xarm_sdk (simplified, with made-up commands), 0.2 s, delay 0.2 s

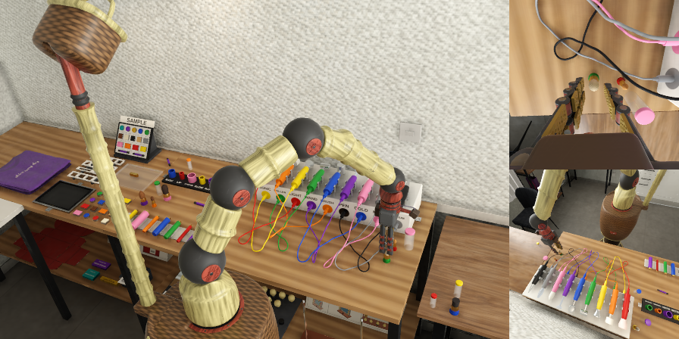R 575 -366 79, 0 0 -100, 100 2 0, 35. Base. Camera -702 -671 1319, 70 44 -57, 46 -88 -11
arm.set_servo_cartesian([574.6, -366.1, 79.4, 179.9, -0.1, 90.9])
arm.set_gripper_position(226)
base.move(0.0, 0.0, 0.0)

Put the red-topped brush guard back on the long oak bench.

arm.set_servo_cartesian([543.6, -403.8, 121.3, 179.9, 0.0, 87.0])
arm.set_gripper_position(207)
